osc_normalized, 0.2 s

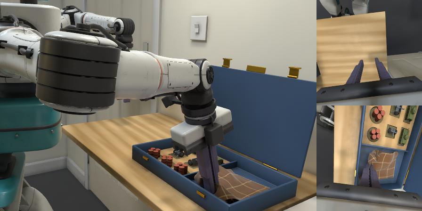R 452 -313 30, 26 8 -96, 92 29 28, 3. L 361 270 107, -1 0 -100, -34 94 0, 44. Base. Camera 141 -904 364, 28 93 -23, 96 -28 3

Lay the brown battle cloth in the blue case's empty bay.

[0.000, 0.000, 0.000, 0.000, -0.005, 0.001, 0.65, 0.000, 0.000, 0.000, 0.000, 0.000, 0.000, 0.31, 0.000, 0.000, 0.000]
